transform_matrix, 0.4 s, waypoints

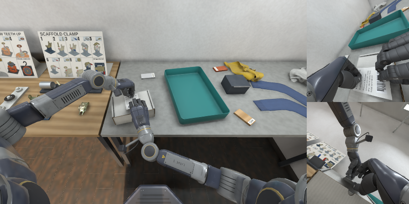R 494 99 109, 84 28 -47, 44 15 88, 20, tips 15 29 124, 21 64 125, 4 64 125, -12 65 122, -28 67 109. L 585 122 89, 5 -12 -99, -73 68 -12, 0, tips 14 -45 122, 17 -52 126, 4 -47 123, -13 -51 122, -27 -53 109. Base. Head 0 50. Camera 108 0 614, 64 0 -77, 0 -100 0
right matrix: -0.317 0.444 0.838 0.494 0.948 0.153 0.278 0.099 -0.005 0.883 -0.470 0.109; gripper: 0.020; thumb: 0.015 0.029 0.124; index: 0.021 0.064 0.125; middle: 0.004 0.064 0.125; ring: -0.012 0.065 0.122; little: -0.028 0.067 0.109
left matrix: -0.687 -0.725 0.051 0.585 -0.725 0.678 -0.123 0.122 0.055 -0.121 -0.991 0.089; gripper: 0.000; thumb: 0.014 -0.045 0.122; index: 0.017 -0.052 0.126; middle: 0.004 -0.047 0.123; ring: -0.013 -0.051 0.122; little: -0.027 -0.053 0.109
base: 0.000 0.000 0.000
head: -0.001 0.879

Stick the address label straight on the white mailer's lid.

right matrix: -0.318 0.445 0.837 0.481 0.948 0.154 0.278 0.093 -0.005 0.882 -0.471 0.108; thumb: 0.015 0.030 0.124; index: 0.021 0.063 0.125; little: -0.028 0.066 0.109
left matrix: -0.686 -0.727 0.041 0.584 -0.726 0.678 -0.117 0.124 0.057 -0.110 -0.992 0.081; thumb: 0.019 -0.068 0.111; index: 0.020 -0.036 0.118; middle: 0.004 -0.043 0.121; ring: -0.013 -0.052 0.122
